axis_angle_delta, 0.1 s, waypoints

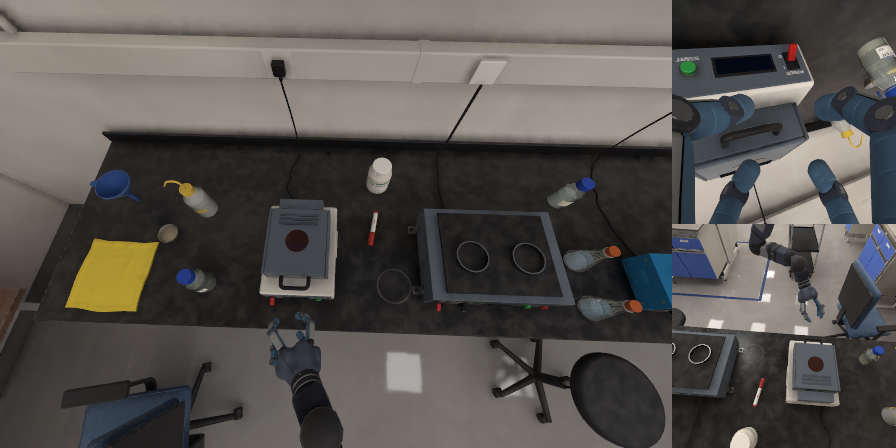R 259 111 197, 67 26 -69, 48 55 68, 64, tips 0 -40 147, 40 0 147, 0 40 147, -40 0 146. Base. Camera 255 -11 885, 36 -7 -93, -19 -98 0

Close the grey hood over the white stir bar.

done
